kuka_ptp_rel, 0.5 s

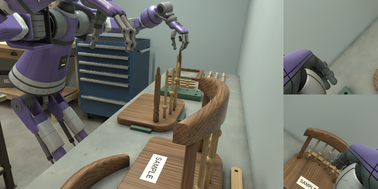R joints 116 75 -57 111 -101 90 -146, 487 -337 368, 0 0 -100, 100 -1 0, 96, tips 15 -12 123, 21 106 124, 4 106 125, -13 107 122. L joints 97 68 -50 103 78 -76 14, 544 318 287, 1 0 -100, -96 28 -1, 24, tips 15 -27 124, 24 -66 125, 6 -66 125, -10 -40 66. Torso joints 417. Base. Camera 761 -858 448, -31 88 -35, 94 34 2

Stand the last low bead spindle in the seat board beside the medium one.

L: PTP_REL {A1 -7.14, A2 2.99, A3 -1.04, A4 0.81, A5 -1.01, A6 7.83, A7 -1.35}
L: GRIP(24.2)
